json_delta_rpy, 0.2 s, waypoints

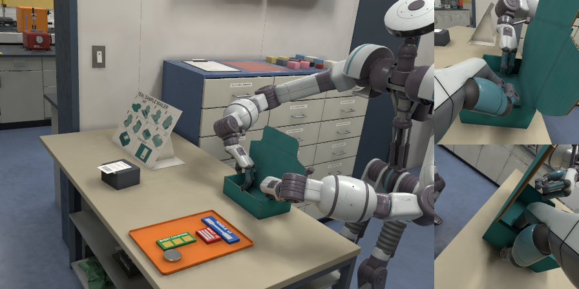R 604 -245 24, 0 0 -100, -10 99 0, 3, tips 22 54 151, 30 78 154, 7 77 151. L 596 -14 65, -59 -28 -76, -33 94 -9, 0, tips 48 -78 127, 30 -53 80, 8 -50 80. Base. Camera 1571 1039 759, -51 -79 -33, -85 51 9

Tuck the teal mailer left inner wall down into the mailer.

{"right": {"position": {"x": -0.5, "y": -0.5, "z": -0.7}, "rotation": {"roll": 0.0, "pitch": 0.0, "yaw": -0.8}, "grip": 0.00, "thumb": {"thumb_x": 0.7, "thumb_y": 24.9, "thumb_z": -11.9}, "index": {"index_x": -0.5, "index_y": -19.6, "index_z": -7.6}, "middle": {"middle_x": -0.3, "middle_y": -14.8, "middle_z": -8.3}}, "left": {"position": {"x": -0.1, "y": 0.7, "z": -17.3}, "rotation": {"roll": 0.4, "pitch": 0.2, "yaw": 0.0}, "thumb": {"thumb_x": -1.5, "thumb_y": -1.8, "thumb_z": -1.4}, "index": {"index_x": 0.4, "index_y": 0.9, "index_z": -0.7}, "middle": {"middle_x": -0.1, "middle_y": 0.7, "middle_z": -0.1}}, "base": {"forward": 0.0, "left": 0.2, "turn_left": 0.0}}
